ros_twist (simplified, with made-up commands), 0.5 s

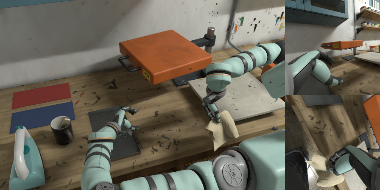R 325 81 160, -47 -28 -84, 84 13 -52, 2, tips 13 30 104, 18 44 104, 3 45 105. L 444 354 140, 21 -77 -60, -91 6 -40, 50, tips 12 -8 104, 18 -71 105, 4 -71 105. Camera -271 556 832, 75 -24 -61, -32 -95 -1

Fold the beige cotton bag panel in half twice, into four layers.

right_twist: {linear: {x: -0.036, y: -0.021, z: -0.131}, angular: {x: -0.10, y: 0.14, z: 0.00}}
right_gripper: {position: 0.000}
right_thumb: {thumb_x: 0.000, thumb_y: 0.000, thumb_z: 0.000}
right_index: {index_x: 0.000, index_y: 0.000, index_z: 0.000}
right_middle: {middle_x: 0.000, middle_y: 0.000, middle_z: 0.000}
left_twist: {linear: {x: -0.013, y: 0.004, z: -0.008}, angular: {x: 0.49, y: -0.26, z: -0.43}}
left_gripper: {position: 0.050}
left_thumb: {thumb_x: 0.000, thumb_y: 0.000, thumb_z: 0.000}
left_index: {index_x: 0.000, index_y: 0.000, index_z: 0.000}
left_middle: {middle_x: 0.000, middle_y: 0.000, middle_z: 0.000}
